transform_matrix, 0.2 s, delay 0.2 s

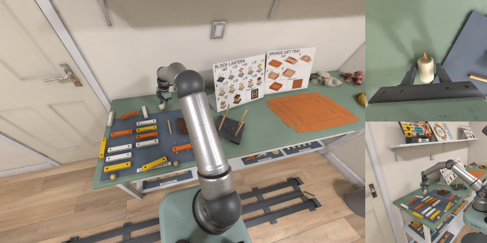R 661 119 24, -6 12 -99, -91 -41 0, 51. Base. Camera 8 133 588, 64 -15 -75, -22 -98 0
matrix: 0.401 -0.914 -0.056 0.661 -0.906 -0.405 0.119 0.119 -0.132 0.003 -0.991 0.024; gripper: 0.051
base: 0.000 0.000 0.000

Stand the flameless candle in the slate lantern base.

matrix: 0.370 -0.914 -0.168 0.663 -0.835 -0.406 0.370 0.113 -0.407 0.003 -0.914 0.023
